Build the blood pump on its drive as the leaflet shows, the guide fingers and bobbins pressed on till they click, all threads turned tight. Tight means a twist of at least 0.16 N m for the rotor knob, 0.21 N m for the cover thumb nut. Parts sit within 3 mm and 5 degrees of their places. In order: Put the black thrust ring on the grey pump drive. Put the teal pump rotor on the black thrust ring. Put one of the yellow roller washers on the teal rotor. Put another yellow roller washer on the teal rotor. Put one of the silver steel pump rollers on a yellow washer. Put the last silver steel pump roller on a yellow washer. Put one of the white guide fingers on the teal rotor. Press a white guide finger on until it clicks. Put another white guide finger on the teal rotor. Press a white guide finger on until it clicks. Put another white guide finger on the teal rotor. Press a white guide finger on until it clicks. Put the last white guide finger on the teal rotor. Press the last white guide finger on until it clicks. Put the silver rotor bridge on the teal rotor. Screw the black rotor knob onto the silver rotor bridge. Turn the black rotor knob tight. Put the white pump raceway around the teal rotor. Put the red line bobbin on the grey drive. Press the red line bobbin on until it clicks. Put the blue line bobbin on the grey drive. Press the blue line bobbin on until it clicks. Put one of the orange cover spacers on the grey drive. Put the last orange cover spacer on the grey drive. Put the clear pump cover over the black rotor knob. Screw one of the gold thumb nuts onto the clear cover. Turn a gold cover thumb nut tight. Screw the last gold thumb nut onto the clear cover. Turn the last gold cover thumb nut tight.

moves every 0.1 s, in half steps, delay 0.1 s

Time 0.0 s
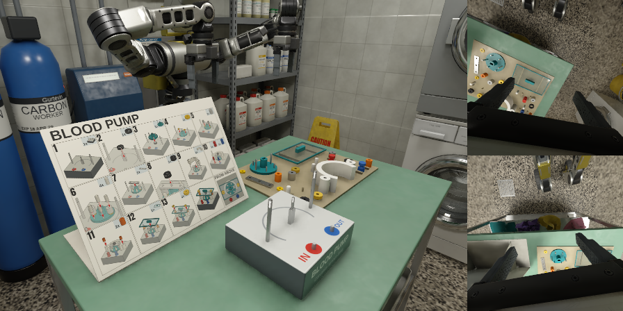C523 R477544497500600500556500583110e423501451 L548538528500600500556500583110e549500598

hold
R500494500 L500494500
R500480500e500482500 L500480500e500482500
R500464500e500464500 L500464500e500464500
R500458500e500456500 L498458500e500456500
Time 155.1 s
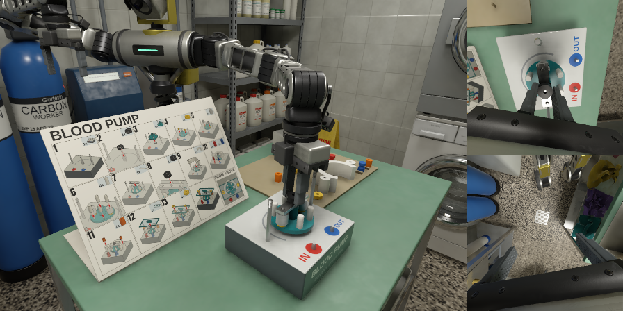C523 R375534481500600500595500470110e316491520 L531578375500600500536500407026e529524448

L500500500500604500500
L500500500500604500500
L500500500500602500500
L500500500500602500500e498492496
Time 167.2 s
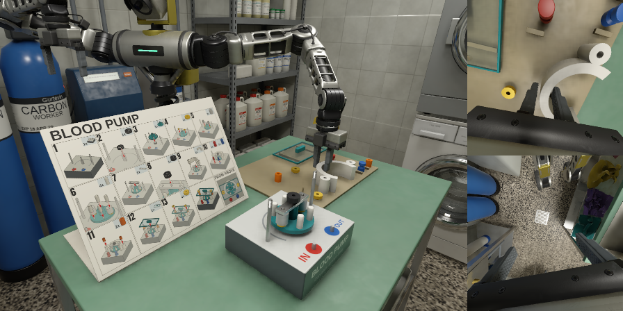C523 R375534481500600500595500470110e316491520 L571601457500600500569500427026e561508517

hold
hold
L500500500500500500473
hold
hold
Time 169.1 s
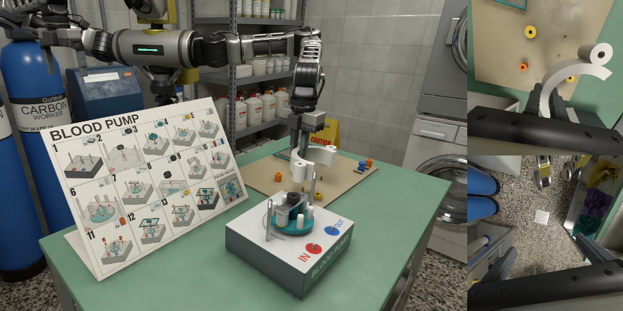C523 R375534481500600500595500470110e316491520 L545580435500600501570501429017e562510505

L443450420
L447450416
L451452414498498500500
L457452411
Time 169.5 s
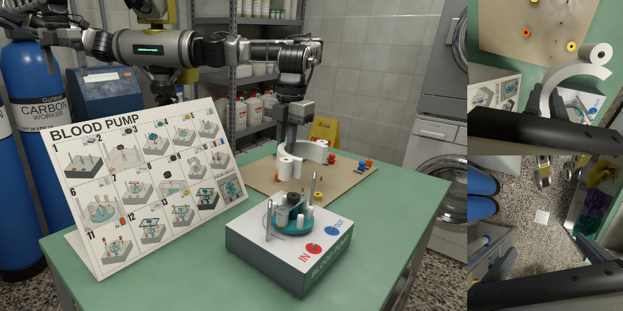C523 R375534481500600500595500470110e316491520 L532569416500600501571501429017e558515486

L461454409
L465462407500498500500
L469472409
L475490421498500498500
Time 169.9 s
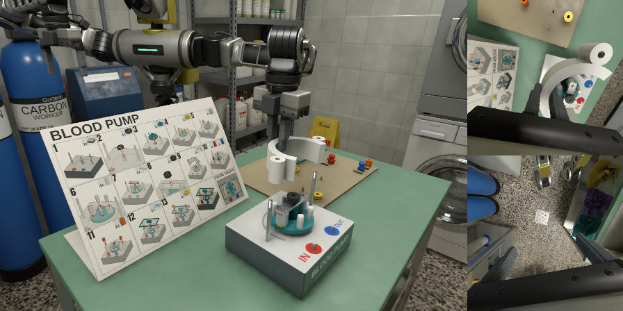C523 R375534481500600500595500470110e316491520 L524560396499600501572502431017e548520465

L484508438
L495512466e479494481
L502510490e498496500
L502504500498498500500
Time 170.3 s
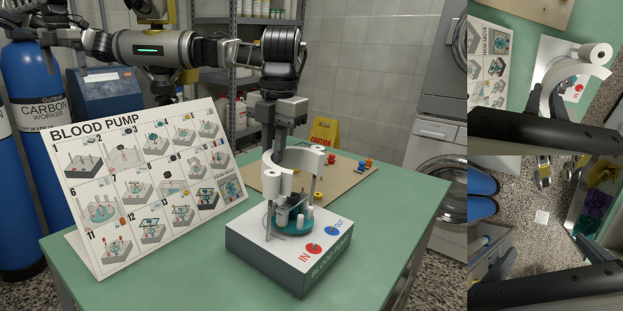C523 R375534480500600500595500470110e316491520 L521561385500600500572500431017e537520454

L500502502
hold
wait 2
L502500500500502498500
L502500500500504498500
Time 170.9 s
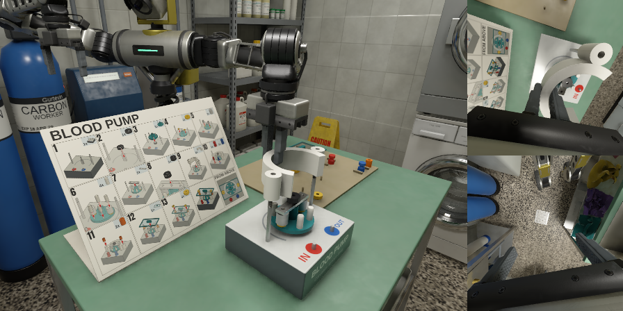C523 R375534481500600500595500470110e316491520 L521562385499600500573501431017e538520454

L500502502
L500506502
L500508500
L500510500
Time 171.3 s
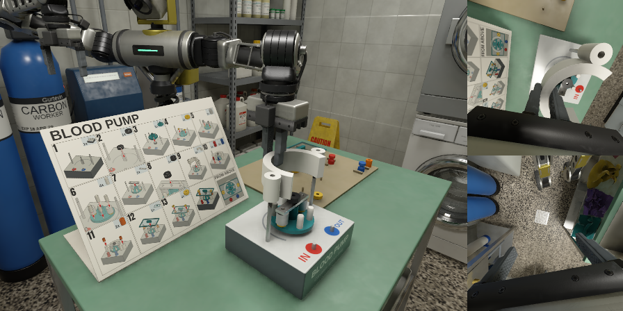C523 R375534481500600500595500470110e316491520 L521563386500600500571500430017e538520454

L500510500
L500508500
L500508500
L500508500
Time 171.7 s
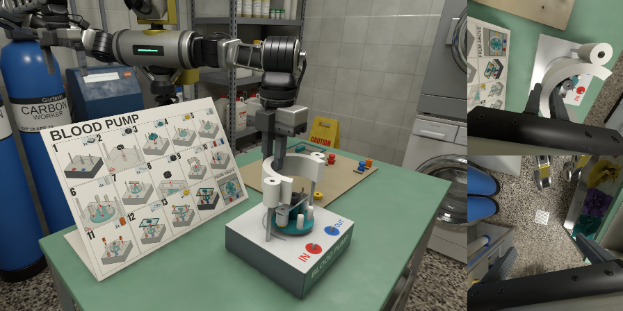C523 R375534481500600500595500470110e316491520 L521565385500600500571500430017e538521455

L500508500
L500508500
L500510500
L500512500
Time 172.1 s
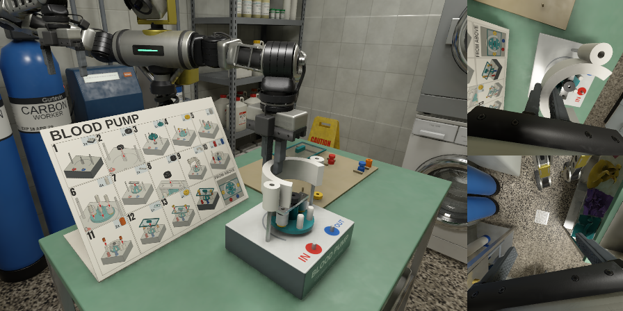C523 R375534481500600500595500470110e316491520 L521567385500600500571500430017e538522455

L500516500
L500500498500500500500
L500496498502500500500
hold
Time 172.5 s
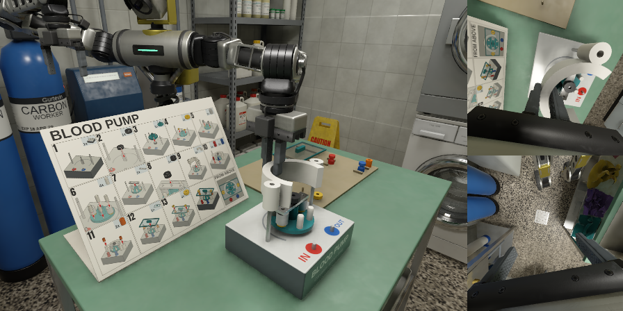C523 R375534481500600500595500470110e316491520 L521568386499600498571499430017e539522456

L500498498500500498500
hold
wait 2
L500502500500500500500
L500508500
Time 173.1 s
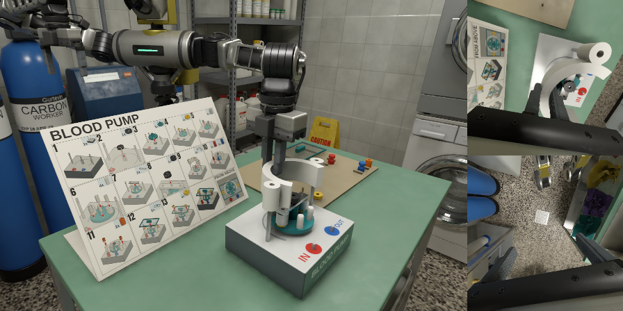C523 R375534481500600500595500470110e316491520 L521568385500600500571500430017e538522455

L500512500502500498500
L500516498
L500518498
L500500498500500500500
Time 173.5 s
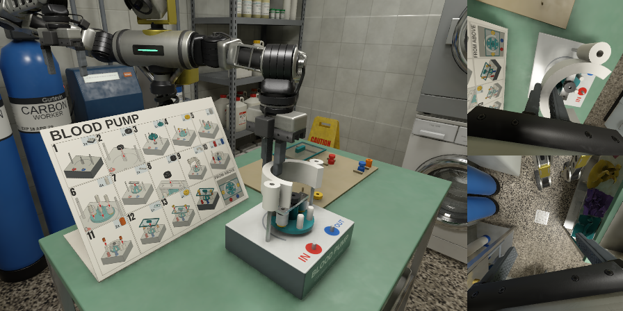C523 R375534481500600500595500470110e316491520 L521569386500600498571499430017e539522456

L500498498502500500500
hold
hold
hold
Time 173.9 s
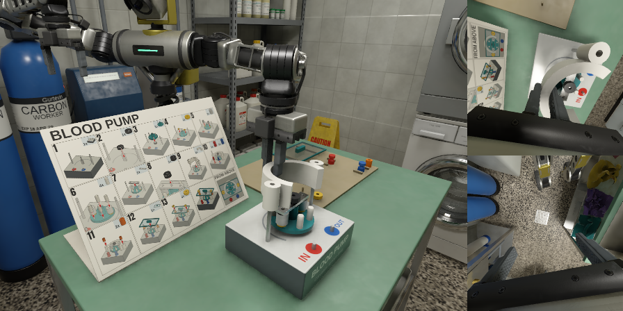C523 R375534481500600500595500470110e316491520 L521569386500600499571499429017e539523456

hold
L500500498502500500500
L500504498
L500510498
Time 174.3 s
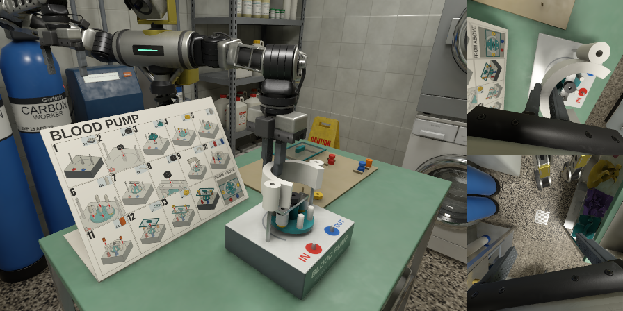C523 R375534481500600500595500470110e316491520 L521569386500600500571500429017e539522455

L500514498
L500518498
L500522498
L500502498502500500500
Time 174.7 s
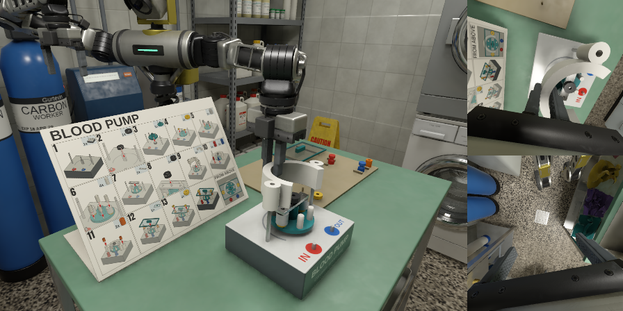C523 R375534481500600500595500470110e316491520 L521569386500600498571499429017e539523456

hold
hold
hold
hold
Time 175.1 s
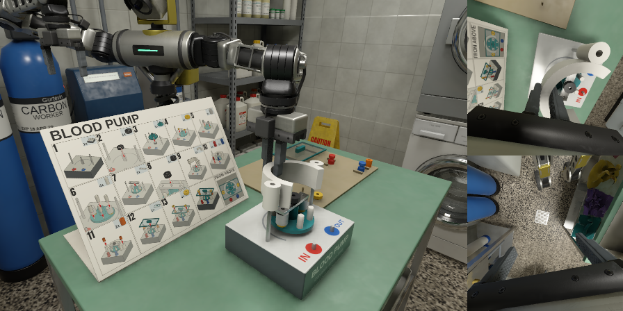C523 R375534481500600500595500470110e316491520 L521569386499600499571500429017e539523456

hold
L500502498502500498500
L498504498
L498506498
L500508498
L502508500504500500500
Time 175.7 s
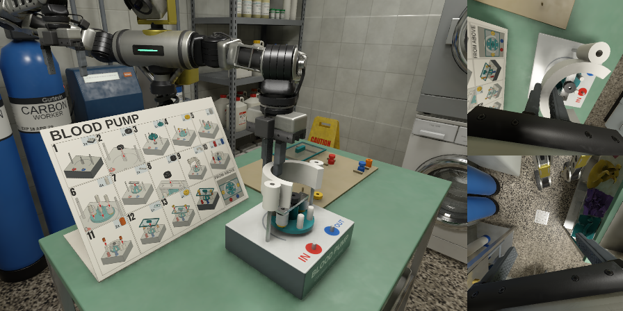C523 R375534481500600500595500470110e316491520 L521569386500600499571499430017e539523456

hold
L502508502
hold
L502508502504500498500
hold
L500508500
hold
L502508504
hold
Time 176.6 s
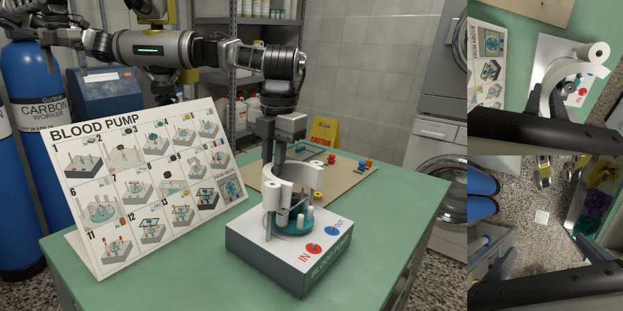C523 R375534481500600500595500470110e316491520 L521569386499600498571499429017e539523456

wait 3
L502506504
L502508506
L504508506
L504508504
L504508502
hold
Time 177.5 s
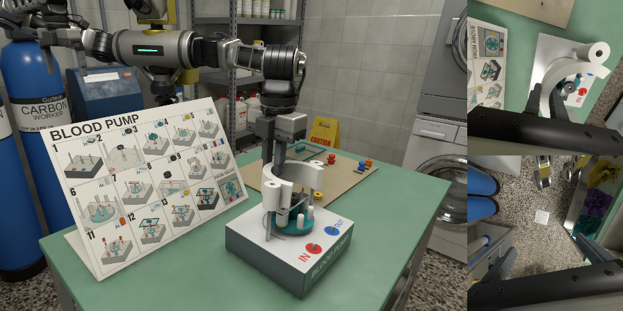C523 R375534481500600500595500470110e316491520 L521569386499600498571499429017e539523456

hold
L504508500
L502508498
L500508500
hold
L500508500
L498508500
L496508502
L498508502
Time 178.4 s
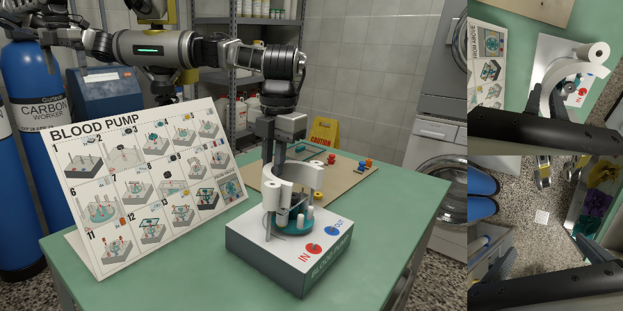C523 R375534481500600500595500470110e316491520 L521569386499600498571499429017e539523456

L498508504
hold
L498508506
L500506506
hold
L502508506
L504508506
hold
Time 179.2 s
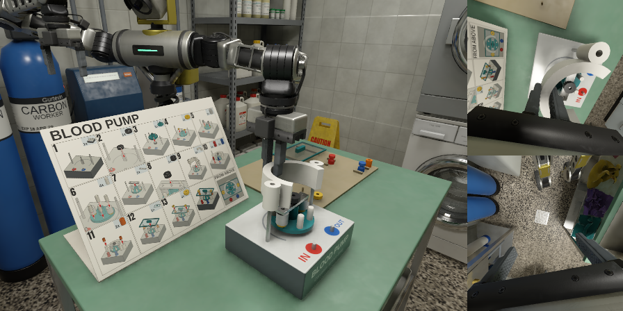C523 R375534481500600500595500470110e316491520 L521569386500600498571499429017e539523456

L506508504
L508508504
L508508502
L508506500
L506504502
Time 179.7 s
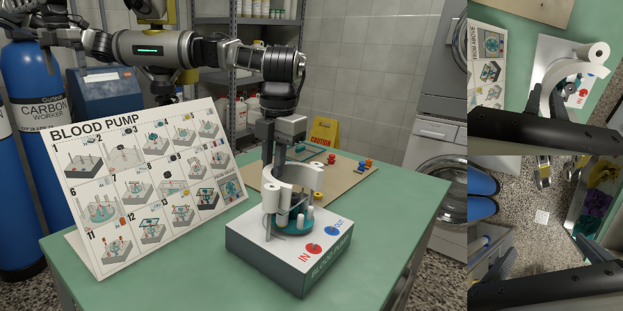C523 R375534481500600500595500470110e316491520 L521570386500600500570500429017e539523455

L504504502500500500500
L504506502502500498500
L502504502
L502504502502500498500
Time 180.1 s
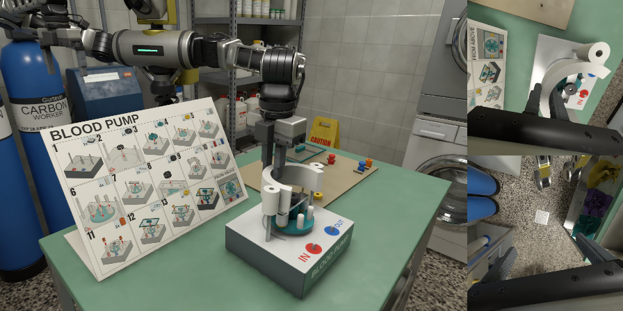C523 R375534481500600500595500470110e316491520 L521571386501600501570500429017e538523455

hold
L502504502502500498500
L502506502
L502506502504500500500
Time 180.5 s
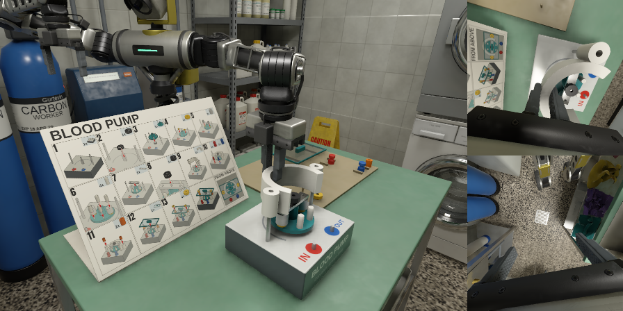C523 R375534481500600500595500470110e316491520 L521572386502600502570501428017e538523454

L502504502
L500506502502500498500
hold
L500504502
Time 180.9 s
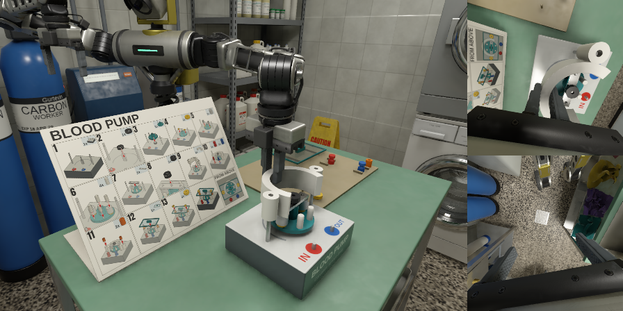C523 R375534481500600500595500470110e316491520 L521573386502600504570501429017e537524454

L500504500502500500500
L500504500
L500504500502498498500
L500504502
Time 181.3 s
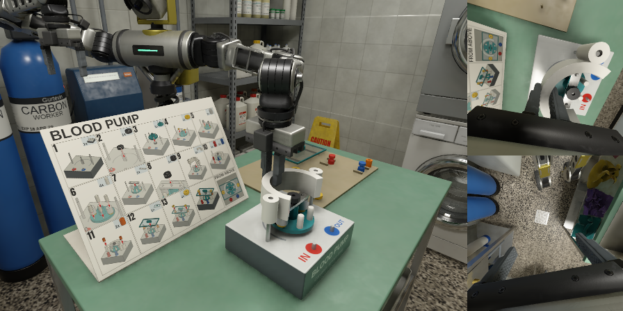C523 R375534481500600500595500470110e316491520 L521574386502600505570502429017e536524453

L500504502
L502506502
L502506500502500500500
L502508500
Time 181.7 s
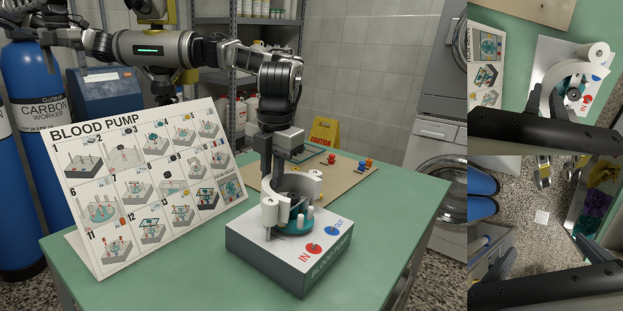C523 R375534481500600500595500470110e316491520 L521576386503600505570502429017e536525453

L500508500
L500506502
L500504502
L500504500502500498500
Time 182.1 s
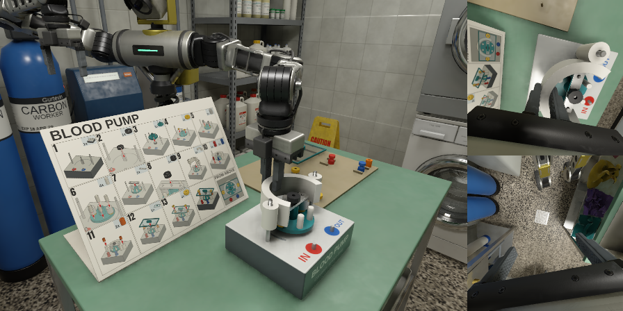C523 R375534481500600500595500470110e316491520 L521577386502600506570502429017e536525453

L500506500
L500506502
L500506502
L500506500
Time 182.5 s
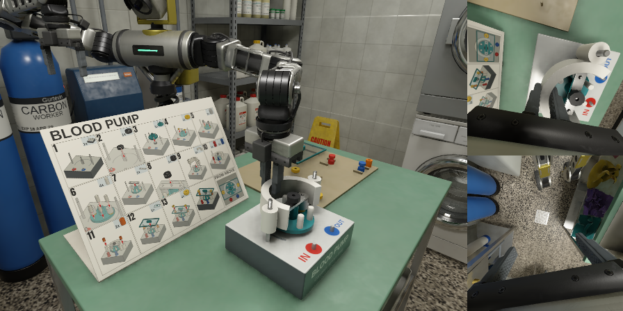C523 R375534480500600500595500470110e316491520 L521579386503600506570502429017e535526452

L500506500
L500506500
L500506500
L500506500502500500500
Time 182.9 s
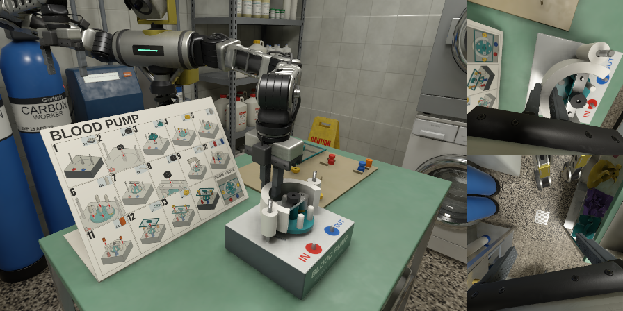C523 R375534481500600500595500470110e316491520 L521581386503600507570503429017e535527452

L500506502
L500508502
L500508502
L500506500502500498500
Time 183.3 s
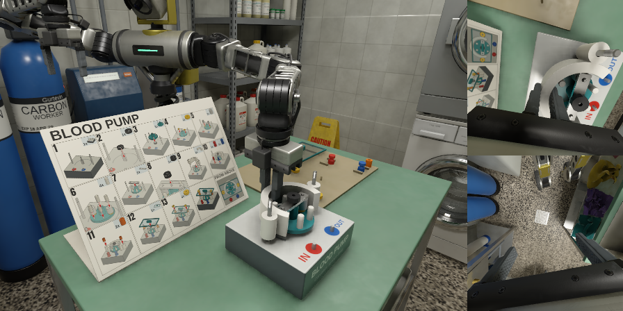C523 R375534481500600500595500470110e316491520 L521583386503600507570503429017e535527452

L500504500
L500504500
L500504500
L500506502
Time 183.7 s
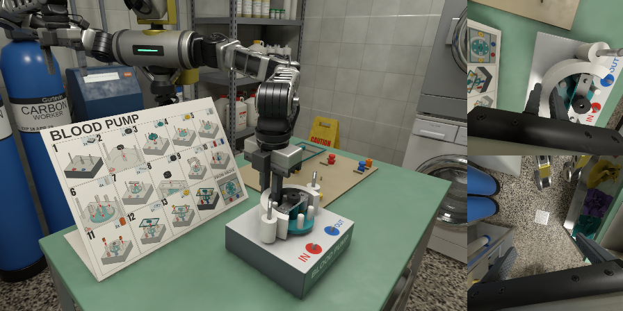C523 R375534481500600500595500470110e316491520 L521584386504600508570503429017e534528452

L500506502
L500506502502500500500
L500506500
L500506500
